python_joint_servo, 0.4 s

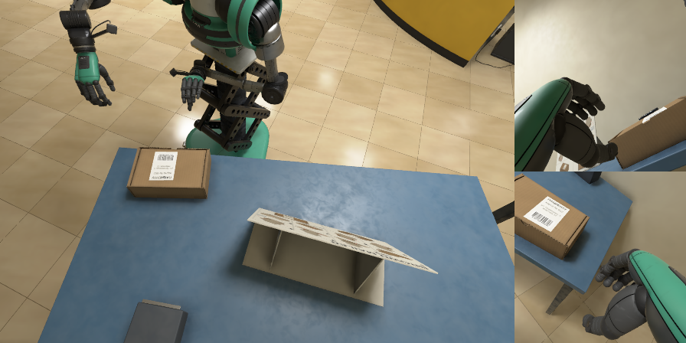R joints 80 44 -66 108 76 -68 23, 503 -47 968, -11 10 -99, 76 65 -2, 50, tips 15 14 124, 21 79 125, 4 80 125, -13 80 121, -28 81 110. L joints -4 17 -66 116 -111 -104 79, 312 107 892, 71 60 -38, -29 -24 -93, 50, tips 15 -14 125, 21 -79 126, 4 -79 125, -13 -80 122, -27 -82 110. Torso joints 229. Base. Camera 736 755 1631, -42 -31 -85, -64 77 4
right.servo_j([1.395, 0.774, -1.159, 1.887, 1.318, -1.180, 0.401])
right.gripper.move(0.050)
right.move_thumb(0.015, 0.014, 0.124)
right.move_index(0.021, 0.079, 0.125)
right.move_middle(0.004, 0.080, 0.125)
right.move_ring(-0.013, 0.080, 0.121)
right.move_little(-0.028, 0.081, 0.110)
left.servo_j([-0.062, 0.293, -1.145, 2.033, -1.933, -1.815, 1.386])
left.gripper.move(0.050)
left.move_thumb(0.015, -0.014, 0.125)
left.move_index(0.021, -0.079, 0.126)
left.move_middle(0.004, -0.079, 0.125)
left.move_ring(-0.013, -0.080, 0.122)
left.move_little(-0.027, -0.082, 0.110)
torso.move(0.229)
base.move(0.000, 0.000, 0.000)

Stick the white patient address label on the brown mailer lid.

right.servo_j([1.395, 0.779, -1.158, 1.893, 1.319, -1.180, 0.403])
right.move_little(-0.028, 0.082, 0.110)
left.servo_j([-0.063, 0.292, -1.147, 2.033, -1.937, -1.816, 1.385])
left.move_index(0.021, -0.079, 0.125)
left.move_little(-0.027, -0.082, 0.109)
base.move(-0.012, -0.008, 0.001)
